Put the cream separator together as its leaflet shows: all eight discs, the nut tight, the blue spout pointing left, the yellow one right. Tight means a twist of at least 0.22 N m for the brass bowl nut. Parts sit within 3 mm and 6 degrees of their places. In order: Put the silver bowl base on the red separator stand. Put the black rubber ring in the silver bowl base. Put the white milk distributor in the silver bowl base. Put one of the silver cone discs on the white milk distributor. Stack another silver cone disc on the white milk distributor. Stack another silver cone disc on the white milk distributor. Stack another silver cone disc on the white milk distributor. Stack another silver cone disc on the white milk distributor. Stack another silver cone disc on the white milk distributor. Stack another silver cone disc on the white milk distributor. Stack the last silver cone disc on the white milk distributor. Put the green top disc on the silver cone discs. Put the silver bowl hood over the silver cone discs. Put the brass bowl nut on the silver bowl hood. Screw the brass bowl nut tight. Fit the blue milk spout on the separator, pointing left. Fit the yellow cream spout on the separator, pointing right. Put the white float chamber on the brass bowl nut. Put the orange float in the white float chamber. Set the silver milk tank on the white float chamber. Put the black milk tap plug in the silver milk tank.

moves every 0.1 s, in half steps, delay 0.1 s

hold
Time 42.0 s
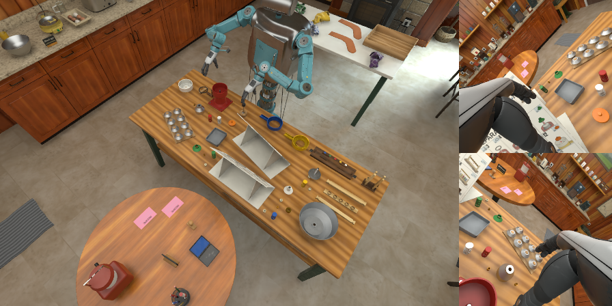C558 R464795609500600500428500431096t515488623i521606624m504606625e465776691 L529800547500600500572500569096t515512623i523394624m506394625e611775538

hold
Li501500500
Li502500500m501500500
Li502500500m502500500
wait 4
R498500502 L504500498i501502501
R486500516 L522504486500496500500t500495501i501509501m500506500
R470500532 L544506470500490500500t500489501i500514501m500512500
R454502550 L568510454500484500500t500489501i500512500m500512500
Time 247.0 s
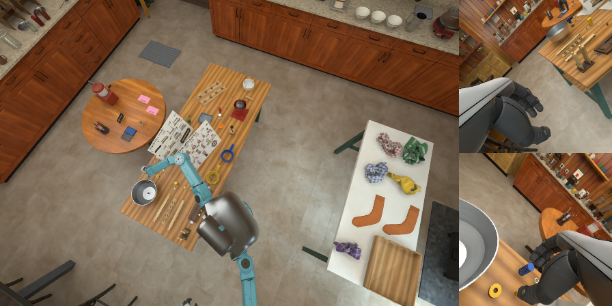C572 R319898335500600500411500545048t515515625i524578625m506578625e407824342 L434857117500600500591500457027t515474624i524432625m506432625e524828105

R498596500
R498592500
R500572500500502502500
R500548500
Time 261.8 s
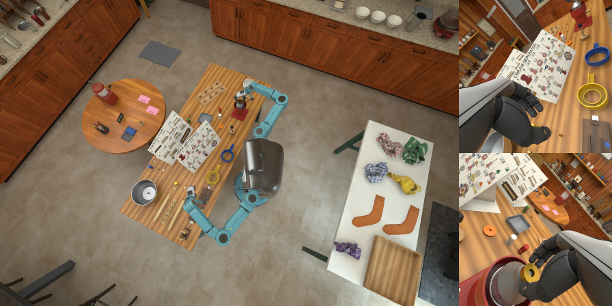C572 R515882499500600500400500502037t516521624i524573625m506573625e592823456 L427857288501600500534500406027t515474624i524432625m506432625e481827216

R500500500500392498500
R500500500500420498500t500505500i500495500m500495500
Rt499499500i500495500m500495500
R500502500500520498500i500498500m500499500
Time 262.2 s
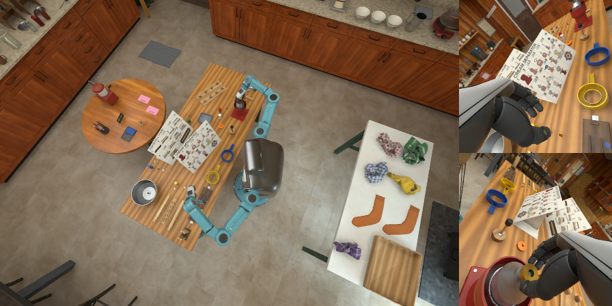C572 R514882499500600500422500437029t516524625i524568625m506569626e576829464 L426857288501600500534500406027t515474624i524432625m506432625e481827216

R502502500502570499500t500508498i500498499m500497498
R504502501502598499500t501517496i499496499m500495498
R502500499500606500500t503521495i499493498m500492497
R500500500500600502500i499492498
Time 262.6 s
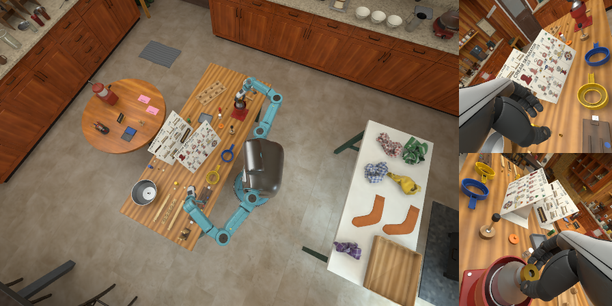C572 R515882499501600501405501470027t515525624i524567625m507568625e586827460 L427857288500600500534500406027t515474624i524432625m506432625e481827216

R500500500501592502500i499491498m499491497e538444464
R502500500502584500500
R500500500502574500500
R500500500500564502500
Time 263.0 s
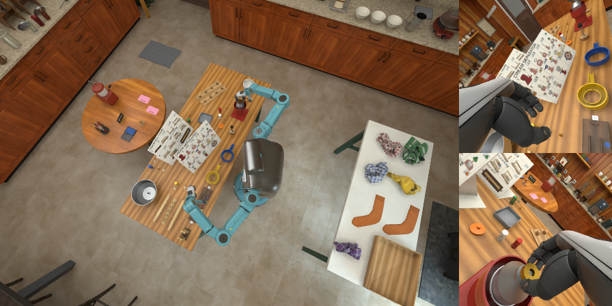C572 R515882499501600500407501537026t516527624i524567625m506568625e594815452 L427857287500600500534500406027t515474624i524432625m506432625e481828216

R499500498500560502500e481454493
R499502498500566502500e499504504
R500500500500578502500e500532515
R500500502500588500500
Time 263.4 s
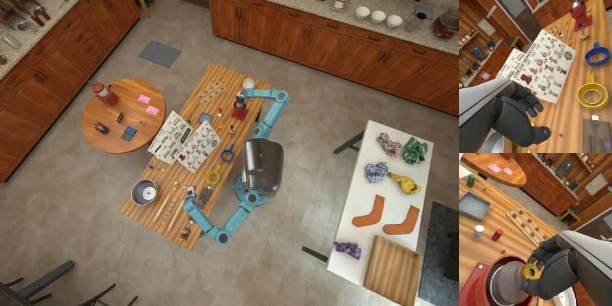C572 R515882499501600500433500574026t515527624i524567625m506568625e591805451 L426857288500600500534500406027t515474624i524432625m506432625e481827216

R500500502500598500500i498490497
R500500500502594500500
R500500500502560500500
hold
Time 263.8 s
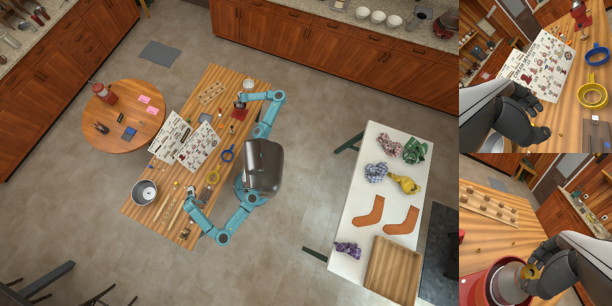C572 R514882499500600500493500600025t516527624i524567625m506567625e585811457 L426857287501600500534500406027t515474624i524432625m506432625e481827216

hold
hold
R500500500500502500500t502517495
Rt501508498i499496499m500496499
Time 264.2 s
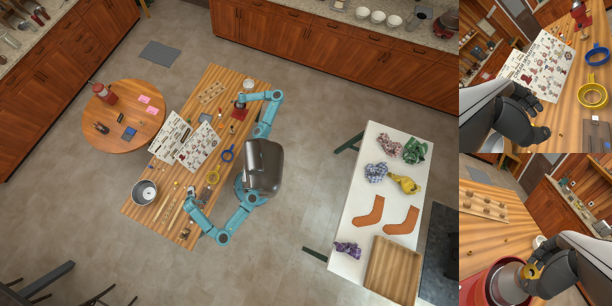C572 R514882499500600500503500600025t516526624i524567625m506567625e583812458 L426857288500600500534500406027t515474624i524432625m506432625e481827216

R500500500500496500500t500499500i500501500m500501500
R500500500498460500500
R500500500498420500500t500499500i500502500m500502500
R502500499500408500500t500498500i500502500m500502500
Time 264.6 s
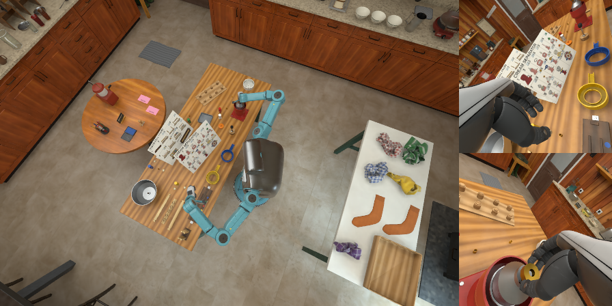C572 R514882499500600500484501599029t516524624i524568625m506569625e584811457 L426857288501600500534500406027t515474624i524432625m506432625e481827216

R502500499500414500500t500497500i500503500m500503500e524466469
R500500500500422500500t499496500i500504500m500504500
R500498502500430502500
R501496504500436502500m501501500e521530499
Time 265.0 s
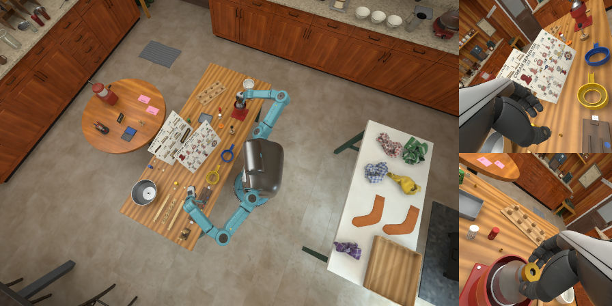C572 R514882499501600500431501572036t516521624i524573625m506573625e590805451 L426857287501600500534500406027t515474624i524432625m506432625e481828216

R501498502502438500500e529566507
R498502500500432500500
R498502500500424500500i500499500
R498500500500418500500
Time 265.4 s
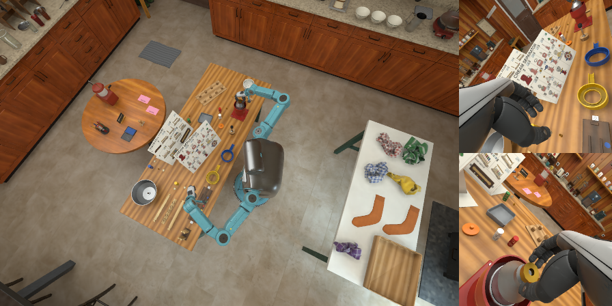C572 R515882499500600500405500532038t515520624i524574626m507573625e594815452 L427857288500600500534500406027t515474624i524432625m506432625e481827216

R500500500500408500500
R500500500500398500500t500504500i500496500m500496500
R498500500500392498500t500509500i500495500m500495500
R498500500500402498500t500505500i500494500m500495500
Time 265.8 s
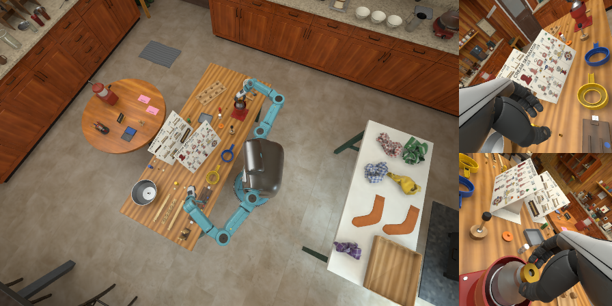C572 R515882499499600500406500465034t515522624i524571626m507571625e587827459 L427857288500600500534500406027t515474624i524432625m506432625e481827216

R500500500500440498500t500505500i500494500m500495500
R500500500500490498500t500501500i499499500m500499500
R502502499500546498500t500509498i499497499m500497499
R504502501500586498500t501517495i499494498m499494497
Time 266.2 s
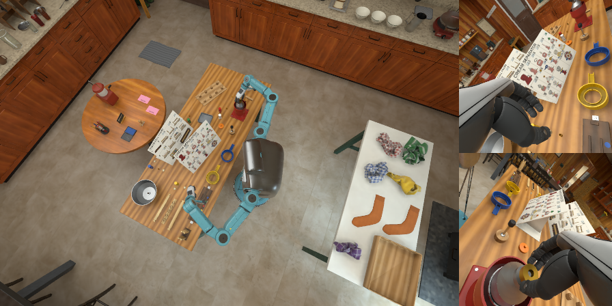C572 R514882499500600500420500439029t515524625i524567626m507568626e576830464 L426857288501600500534500406027t515474624i524432625m506432625e481827216

R504502501500604500500t502520494i499492497m499492496
R500500500500606500500m500491497
R500500500500596500500i498490498m500490497e549450461
R500500500502588500500t503518495
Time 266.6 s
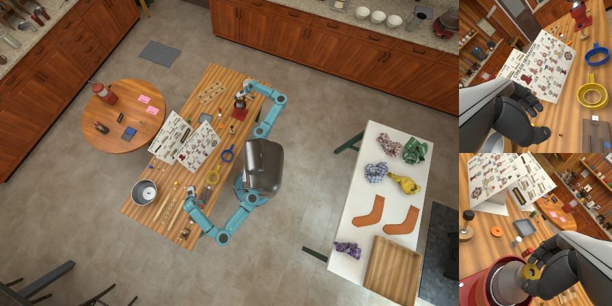C572 R515882499501600500400501507026t514527624i524567625m506568625e591824456 L427857288500600500534500406027t515474624i524432625m506432625e481827216

R500500500502580500500
R500500500501570502500e487424484
R500500498500564502500e482444491
R500500498500562502500e484470498
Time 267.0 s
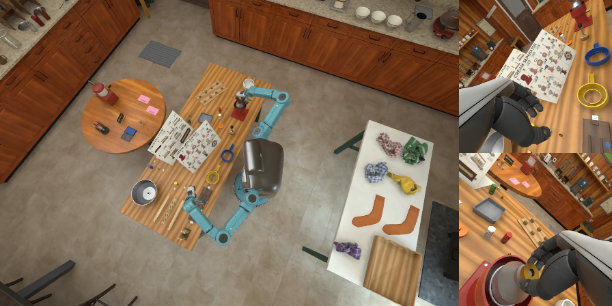C572 R515882499501600500419500558026t515527624i524567626m506567625e592809451 L426857287500600500534500406027t515474624i524432625m506432625e481827216

R500500500500568500500
R500500500500576500500
R500500500500586500500
R500500500500596500500
